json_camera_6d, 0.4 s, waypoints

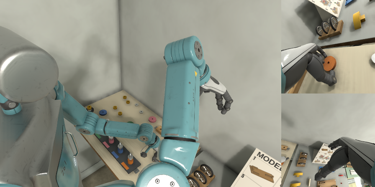R 189 50 580, -3 81 59, 98 -10 19, 96, tips 15 -12 123, 21 106 124, 4 106 125. L 119 356 997, -3 81 59, -100 -7 4, 35, tips 15 -12 111, 15 -81 112, 6 -44 74. Base. Camera 1670, 3 -81 -59
{"right": {"position": [0.189, 0.050, 0.580], "rotation": [-0.217, -0.578, 0.787, 0.976, -0.102, 0.194], "gripper": 0.096, "thumb": [0.015, -0.012, 0.123], "index": [0.021, 0.106, 0.124], "middle": [0.004, 0.106, 0.125]}, "left": {"position": [0.119, 0.356, 0.997], "rotation": [-0.076, 0.582, -0.809, -0.997, -0.069, 0.044], "gripper": 0.035, "thumb": [0.015, -0.012, 0.111], "index": [0.015, -0.081, 0.112], "middle": [0.006, -0.044, 0.074]}, "base": [0.000, 0.000, 0.000]}

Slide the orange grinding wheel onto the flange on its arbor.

{"right": {"position": [0.189, 0.051, 0.580], "rotation": [-0.217, -0.578, 0.787, 0.976, -0.101, 0.194], "gripper": 0.096, "thumb": [0.015, -0.012, 0.123], "index": [0.021, 0.106, 0.124], "middle": [0.004, 0.106, 0.125]}, "left": {"position": [0.118, 0.358, 1.000], "rotation": [-0.075, 0.582, -0.809, -0.997, -0.069, 0.043], "gripper": 0.027, "thumb": [0.016, -0.017, 0.107], "index": [0.017, -0.075, 0.107], "middle": [0.006, -0.044, 0.074]}, "base": [0.000, 0.000, 0.000]}
